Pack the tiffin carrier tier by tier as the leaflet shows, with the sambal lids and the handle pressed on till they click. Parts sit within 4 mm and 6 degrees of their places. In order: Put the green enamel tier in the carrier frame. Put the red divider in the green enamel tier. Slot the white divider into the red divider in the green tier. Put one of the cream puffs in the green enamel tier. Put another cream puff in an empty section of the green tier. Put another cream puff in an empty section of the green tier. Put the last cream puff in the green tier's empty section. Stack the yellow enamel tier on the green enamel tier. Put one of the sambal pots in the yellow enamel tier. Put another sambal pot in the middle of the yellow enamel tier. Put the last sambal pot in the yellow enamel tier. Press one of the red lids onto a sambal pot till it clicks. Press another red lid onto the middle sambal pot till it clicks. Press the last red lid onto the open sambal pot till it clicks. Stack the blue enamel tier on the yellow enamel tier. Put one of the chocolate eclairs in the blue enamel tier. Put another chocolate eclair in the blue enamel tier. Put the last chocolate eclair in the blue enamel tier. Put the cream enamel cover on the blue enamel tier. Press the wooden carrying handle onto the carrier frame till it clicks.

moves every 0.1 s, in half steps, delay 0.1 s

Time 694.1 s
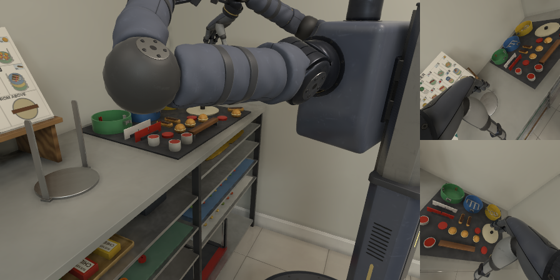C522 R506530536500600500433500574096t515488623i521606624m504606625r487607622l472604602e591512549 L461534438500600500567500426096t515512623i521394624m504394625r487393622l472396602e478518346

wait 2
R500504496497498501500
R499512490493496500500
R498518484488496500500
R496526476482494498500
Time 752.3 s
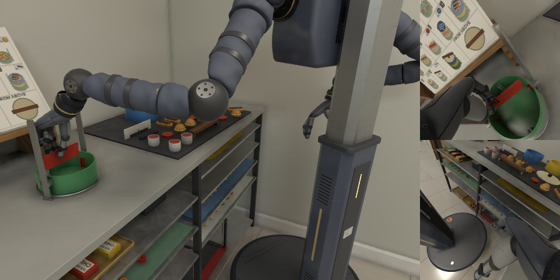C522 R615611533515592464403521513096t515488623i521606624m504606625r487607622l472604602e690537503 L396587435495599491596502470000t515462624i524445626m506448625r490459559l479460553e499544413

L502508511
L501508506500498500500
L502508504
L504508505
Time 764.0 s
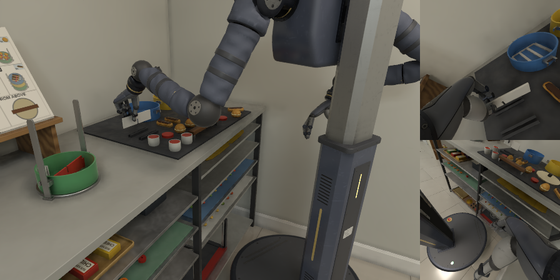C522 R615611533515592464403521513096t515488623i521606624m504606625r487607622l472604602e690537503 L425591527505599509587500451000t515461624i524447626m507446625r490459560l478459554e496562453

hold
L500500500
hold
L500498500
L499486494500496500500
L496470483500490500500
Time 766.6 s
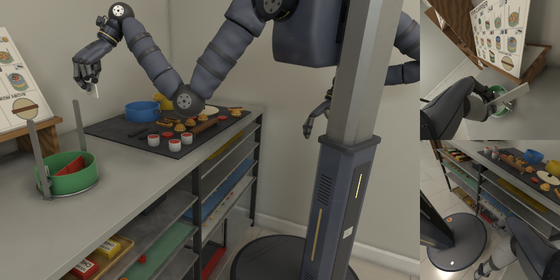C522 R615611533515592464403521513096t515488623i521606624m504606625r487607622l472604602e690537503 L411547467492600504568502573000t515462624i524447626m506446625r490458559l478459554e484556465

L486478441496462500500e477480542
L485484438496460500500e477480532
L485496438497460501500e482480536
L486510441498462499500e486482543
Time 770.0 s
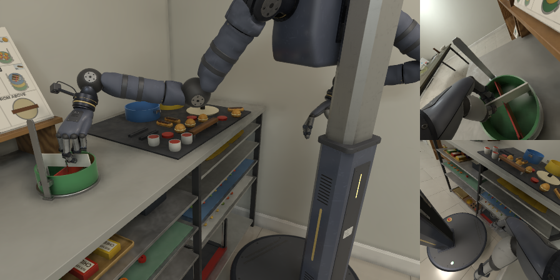C522 R615611533515592464403521513096t515488623i521606624m504606625r487607622l472604602e690536503 L404593440494600501516500599000t515462624i524447626m506446625r490458559l478459554e489557483

L500502493
L500500493
L499500494501500498500
L499500494
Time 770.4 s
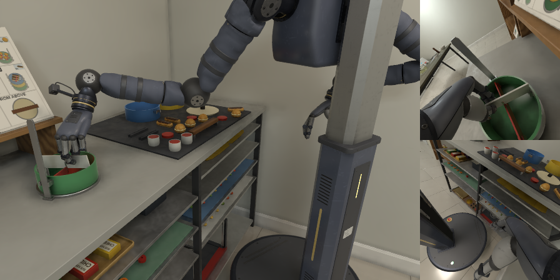C522 R615611533515592464403521513096t515488623i521606624m504606625r487607622l472604602e690536503 L404593439495600501516499599000t515462624i524447626m506446625r490458559l478459554e488557482

L499504497502498501500
L502506501503500502500
L503510502504502505500
L503508502
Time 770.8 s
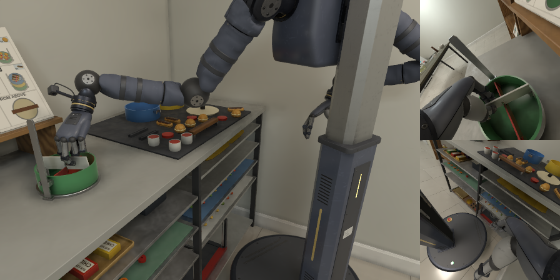C522 R615611533515592464403521513096t515488623i521606624m504606625r487607622l472604602e690536503 L404594439493600504516498599000t515462624i524447626m506446625r490458559l478459554e489557482

L502506504501500503500
L501504506502498501500
L501502506500496500500m500502500
L501500506500494500500
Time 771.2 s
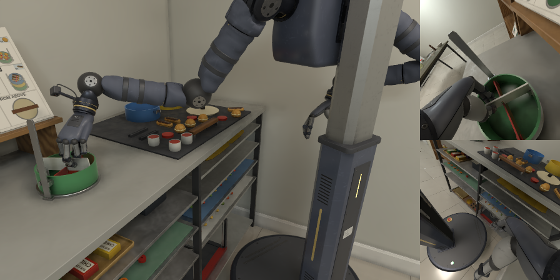C522 R615611533515592464403521513096t515488623i521606624m504606625r487607622l472604602e690536503 L404595439492600504515497599000t515462624i524447626m506446625r490458559l478459554e490558482

L501500506500494500500
L501502506
hold
L502502501501500503500
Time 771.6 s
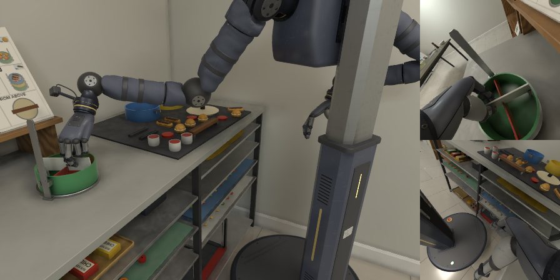C522 R615611533515592464403521513096t515488623i521606624m504606625r487607622l472604602e690536503 L404596440492600504512497599001t515462624i524447626m506446625r490458559l478459554e489557483

L502502497501502506500
L503502492500506507500
L503504492502506508500
hold
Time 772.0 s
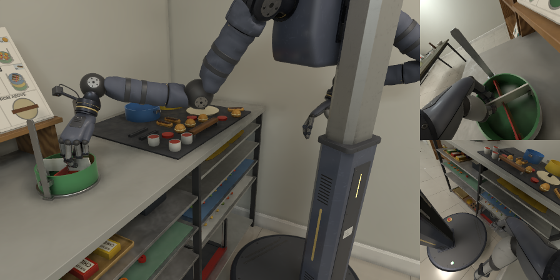C522 R615611533515592464403521513096t515488623i521606624m504606625r487607622l472604602e690536503 L404596440488599504515497599000t515462624i524447626m506446625r490458559l478459554e491558483

L501504498502502504500
hold
hold
hold
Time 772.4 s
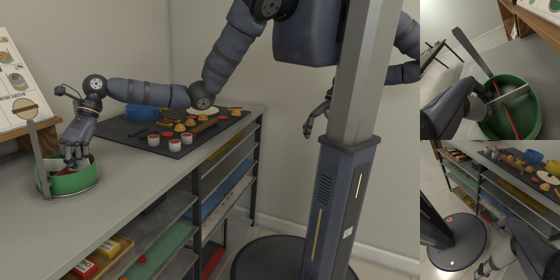C522 R615611533515592464403521513096t515488623i521606624m504606625r487607622l472604602e690536503 L404596439485599506516497599000t515462624i524447626m506446625r490458559l478459554e493559483

hold
L500488500
L500474500
L500462500
L500460500t499494499m500503498
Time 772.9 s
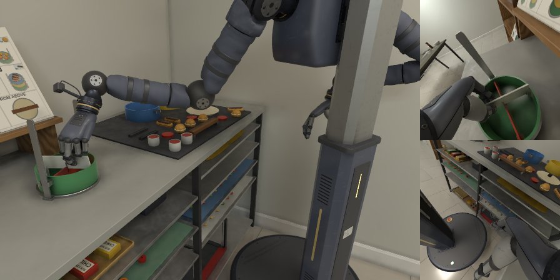C522 R615611533515592464403521513096t515488623i521606624m504606625r487607622l472604602e690537503 L404592439485599506516496599001t515462624i524446626m506446626r490458559l478459554e492559484

L500464500
L499472502
L499484502
hold
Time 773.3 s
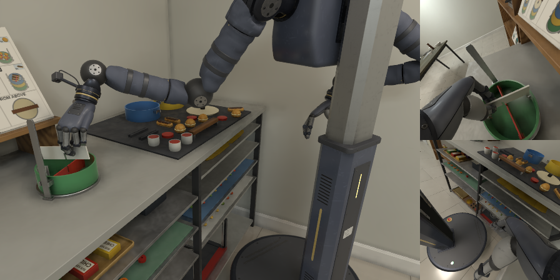C522 R615611533515592464403521513096t515488623i521606624m504606625r487607622l472604602e690536503 L404586439485599506516497599000t515462625i524446626m507446625r490458559l478459554e491558484

L500498500
hold
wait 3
L500500496
hold
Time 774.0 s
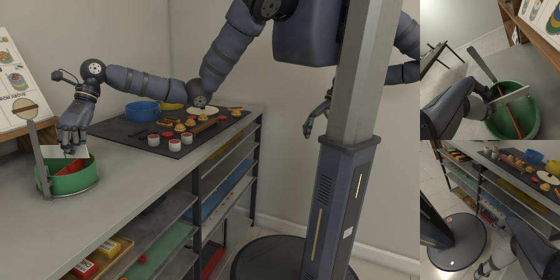C522 R615611533515592464403521513096t515488623i521606624m504606625r487607622l472604602e690536503 L404586439485599506516496599000t515462625i524446626m507446625r490458559l478459554e491557484

Lt501494498
hold
hold
hold
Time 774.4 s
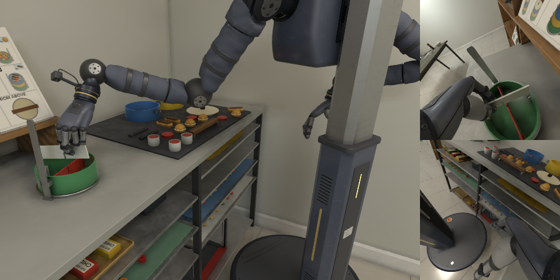C522 R615611533515592464403521513096t515488623i521606624m504606625r487607622l472604602e690536503 L404586439485599506516496599000t515461625i524446626m507446625r490458559l478459554e491558484

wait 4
L500482500
L500460500
L500434500
L500416500
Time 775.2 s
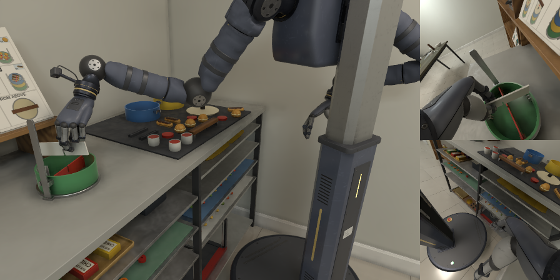C522 R615611533515592464403521513096t515488623i521606624m504606625r487607622l472604602e690536503 L404582439485599506516497599000t515461625i524446626m507446625r490458559l478459554e490557485

L499400502
L501390503e458472499
L506388509498506499500
L512392515498512499500e466464519
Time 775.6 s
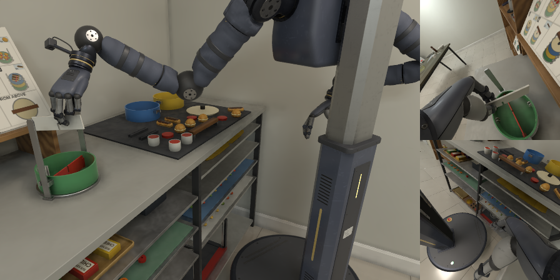C522 R615611533515592464403521513096t515488623i521606624m504606625r487607622l472604602e690537503 L404558439485599506516497599000t515461625i524446626m507446625r490458559l478459554e480550485

L520408532500522500500e480458556
L532430547500532500500e501468568
L538464556499538502500e525498550
L538494556499538502500
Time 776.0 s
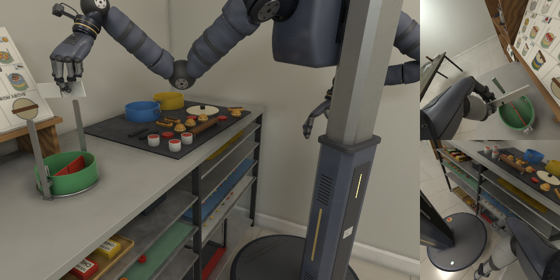C522 R615611533515592464403521513096t515488623i521606624m504606625r487607622l472604602e690537503 L410540447486599508534498594000t515461625i524446626m507446625r490458559l478459554e480545497

L539520554499538502500
L537534553499540502500
L535542556500540500500e568542506
L532546557500538500500e568544494
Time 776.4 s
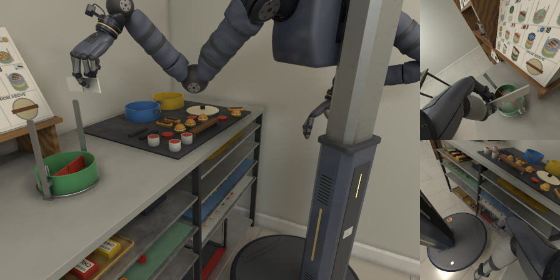C522 R615611533515592464403521513096t515488623i521606624m504606625r487607622l472604602e690537503 L418545459487599510560499580000t515461625i524446626m507446625r490458559l478459554e493553500

L530546557501538503500
L524546558501538503500
L519548560502538501500e562536474
L516548560502540501500e556542443
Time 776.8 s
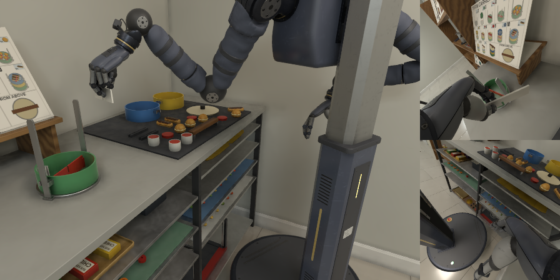C522 R615611533515592464403521513096t515488623i521606624m504606625r487607622l472604602e690537503 L423554470489599513578500563000t515461625i524446626m507446625r490458559l478459554e504558500

L514548559502540501500e547540431
L510548561501540503500e539534428
L508548562501538503500e530528424
L505546563502538501500e522520421
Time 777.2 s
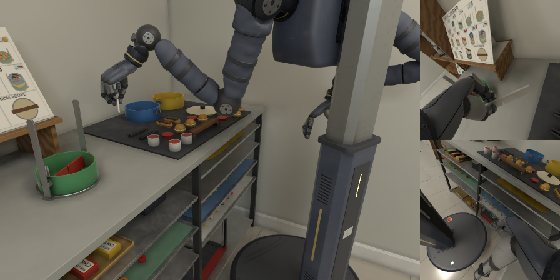C522 R615611533515592464403521513096t515488623i521606624m504606625r487607622l472604602e690537503 L426565485493598516594502534000t515461625i524446626m507446625r490458559l478459554e517568482

L502546563502538501500e511514421
L499548564503540502500e502508420
L498548563503540502500e490504420
L496546564503540502500e478496424
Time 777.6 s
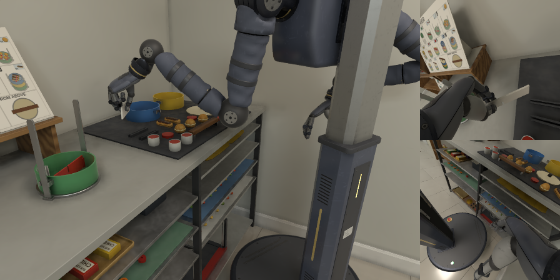C522 R615611533515592464403521513096t515488623i521606624m504606625r487607622l472604602e690537503 L427574497496598518600502509000t515461625i524446626m507446625r490458559l478459554e518570470

L495546566502538501500e467490429
L494548565502538501500e466488449
L492548564503538502500e470490476
L490544563503538502500
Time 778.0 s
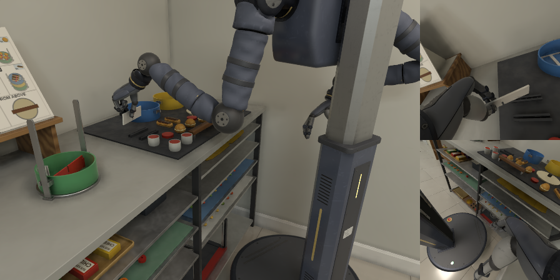C522 R615611533515592464403521513096t515488623i521606624m504606625r487607622l472604602e690537503 L427584511501598519598503480000t515461625i524446626m507446625r490458559l478459554e512569456

L489538557502534501500
L490532548502528501500
L492524535503520502500
L494516524502514501500
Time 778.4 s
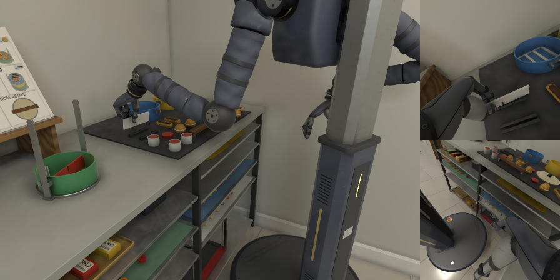C522 R615611533515592464403521513096t515488623i521606624m504606625r487607622l472604602e690537503 L425594525506598519589504455000t515461625i524446626m507446625r490458559l478459554e506567457

L495508511
hold
L500500500502500501500
hold
